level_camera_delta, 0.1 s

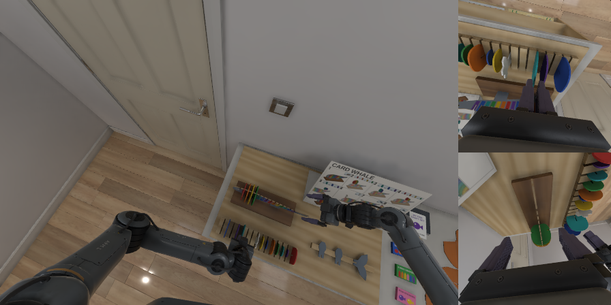R 344 817 86, -57 79 23, -36 0 -93, 94. L 55 889 -44, 11 94 32, -93 -2 36, 11. Base. Camera 1040, 0 92 39, 100 0 0

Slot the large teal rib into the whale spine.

R500500500 L501510499500500500500 B500500500
